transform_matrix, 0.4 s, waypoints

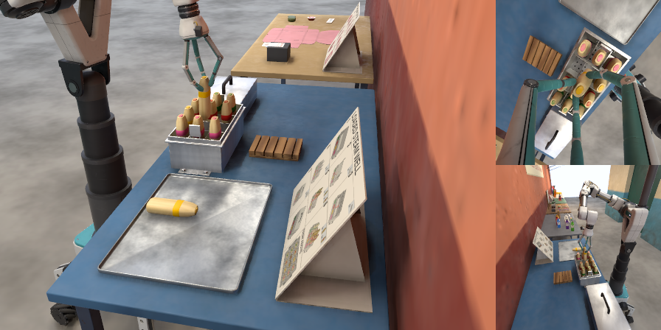R 393 94 238, 18 4 -98, -95 -26 -18, 31, tips 0 -11 195, 26 9 198, -25 8 199. Base. Camera 1107 -1009 689, -41 77 -49, 89 46 -1
matrix: 0.259 -0.949 0.178 0.393 -0.966 -0.256 0.040 0.094 0.007 -0.183 -0.983 0.238; gripper: 0.031; thumb: 0.000 -0.011 0.195; index: 0.026 0.009 0.198; middle: -0.025 0.008 0.199
base: 0.000 0.000 0.000

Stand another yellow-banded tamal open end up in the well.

matrix: 0.258 -0.949 0.181 0.388 -0.966 -0.253 0.049 0.094 0.000 -0.188 -0.982 0.199; gripper: 0.016; index: 0.008 0.005 0.194; middle: -0.007 0.004 0.194
